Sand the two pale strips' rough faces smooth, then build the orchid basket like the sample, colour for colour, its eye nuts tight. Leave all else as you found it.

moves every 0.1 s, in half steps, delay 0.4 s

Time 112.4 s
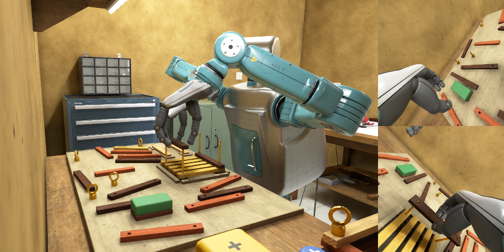C511 R489553473498600501413499451017t515530625i521562626m504562626e489495555 L496536404500600500599500513036t515479624i521428625m504428625e585519403

R502504500
R502506502e495512497
R502508502e490520498
R500504500e490518498
hold
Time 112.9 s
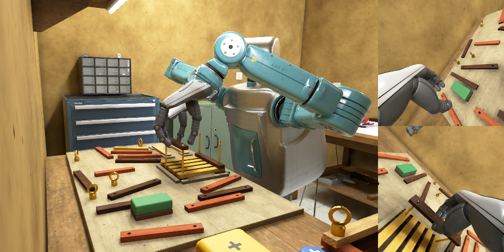C511 R489553473498600501413499452017t515530625i521562625m504562626e488496554 L496536404500600500599500513036t515479624i521428625m504428625e585519403

R500500500
hold
R500500500
R500504500
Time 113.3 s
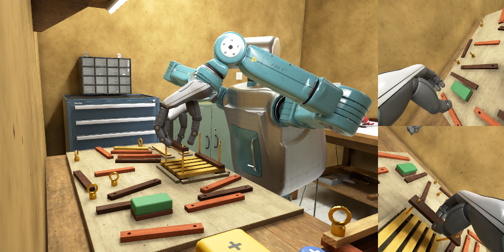C511 R489554473498600501413499451017t515530625i521562626m504561626e486499554 L496537404500600500599500513036t515479624i521428625m504428625e585519403

R500526500e488530497
R500550498498500498500e477566495
R498566500e477576493
R498566500e485566493
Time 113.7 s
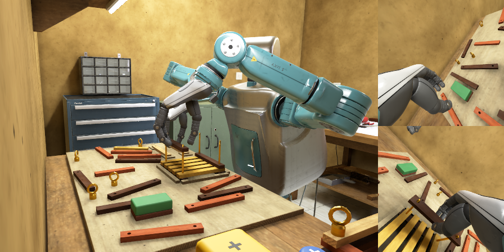C511 R489554473498600501413499451017t515530625i521562626m504561626e486500554 L496536404500600500599500513036t515479624i521428625m504428625e585519403

R500556500e489558495
R502542500t501512497i500493498m500495498e495540495
R500524500t500504499i500498499m500498499e499520496
R500508500t500499500i500501500m500501500
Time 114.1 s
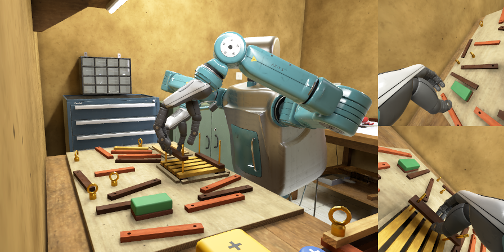C511 R489563473499600500413500451017t515530625i521562626m504561626e483510553 L496536403500600500599500513036t515479624i521428625m504428625e585519403

Rt500499500i500501500m500501500
Rt500498500i500502500m500502500
Rt500498500i500502500m500502500
Rt500495500i500506500m500506500
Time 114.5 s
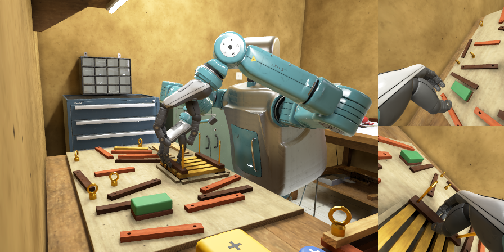C511 R489572473499600500413499452018t515529625i521562626m504562626e481519552 L496536404500600500599500513036t515479624i521428625m504428625e585519403

Rm500506500
Rt500498500
hold
R500492500t500499500i500502500m500502500
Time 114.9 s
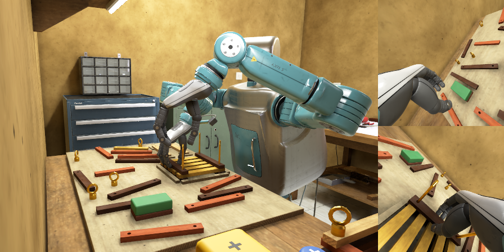C511 R489573473499600500413499451023t515526625i521565626m504565626e481519553 L496536404500600500599500513036t515479624i521428625m504428625e585519403

R500470500500498500500
R497442503500492500500
R492414510500482500500
R483400523500472500500
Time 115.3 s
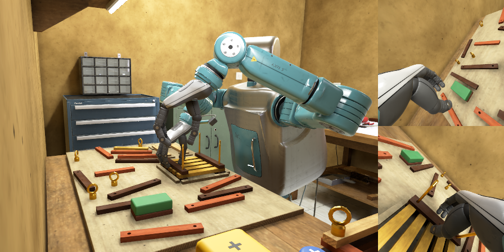C511 R489572473499600500413499451032t515523625i521570626m504570626e481519553 L496536404500600500599500513036t515479624i521428625m504428625e585519403

R466402544500466500500
R449414563500464500500e473472592
R436436578500462500500e472488607
R430456587500462500500e475508613
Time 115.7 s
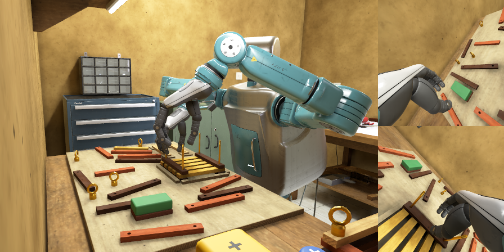C511 R488558475499600500417499444034t515522625i521571626m504571626e481514556 L496536403500600500599500513036t515479624i521428625m504428625e585519403

R426476594500464498500e481522613
R424488596502464498500e490530610
R424500596502464500500e496536600
R424512596500464500500e503540591
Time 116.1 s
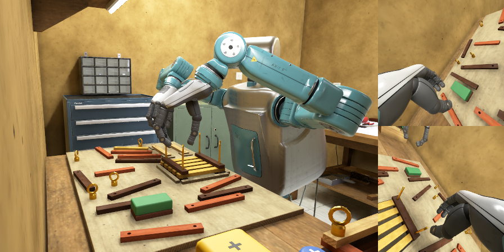C511 R476542489499600500435499424034t515522625i521571626m504571626e475508574 L496537404500600500599500513036t515479624i521428625m504428625e585519403

R422526593500464500500
R427540588502462500500
R435562580502462500500
R447580566502464500500
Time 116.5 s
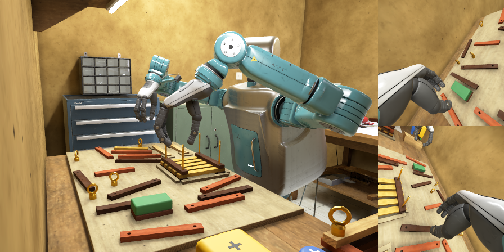C511 R460540509500600500457499410034t515522625i521571626m504571626e473514597 L496536404500600500599500513036t515479624i521428625m504428625e585519403

R461592549502466500500
R475590529502470500500
R489576514500476500500e503530503
R497552505500484502500
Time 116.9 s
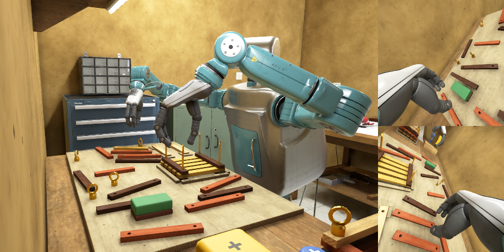C511 R446551527500600499483499401034t515522625i521571626m504571626e474525612 L496536404500600500599500513036t515479624i521428625m504428625e585519403

R500524502
R500508500
hold
hold
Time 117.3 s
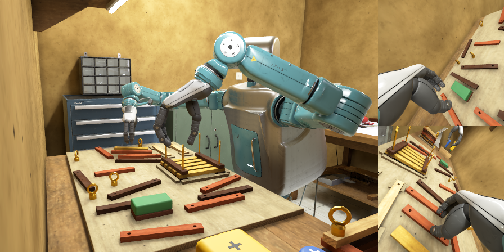C511 R441568532501600500503500400034t515522625i521571626m504571626e475534615 L496536403500600500599500513036t515479624i521428625m504428625e585519403

R500516500
R500534500
R500540500
R502536500t500505500i500496500m500496500
R500522500t500510500i500491500m500490500
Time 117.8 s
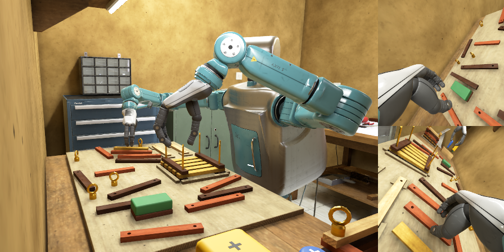C511 R441570533500600500505500400034t515522625i521571626m504571626e475535615 L496536404500600500599500513036t515479624i521428625m504428625e585519403

R500510502500500498500t500505500i500495500m500496500
R500502500t501507499i500496499m500497499
R500502500t501511497i499493498m500496498
R500502500t502516495i499490497m500494498
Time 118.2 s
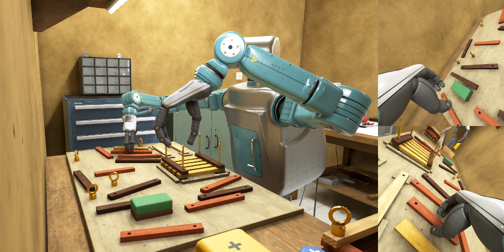C511 R441577532500600500504500400032t515523625i521570626m504571626e476538615 L496536404500600500599500513036t515479624i521428625m504428625e585519403

Rt501514496
hold
hold
R500476500
